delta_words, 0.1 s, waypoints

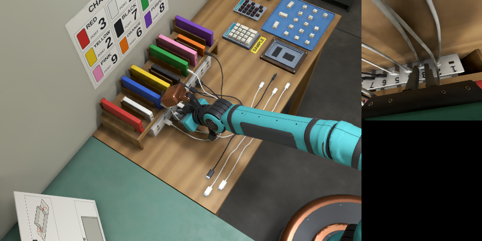R -82 1163 671, -62 66 42, -57 0 -82, 15. Camera 1199, -6 87 49, 100 6 0

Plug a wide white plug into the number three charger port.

R left 5 up 1 away 3 tipleft 1 close 15
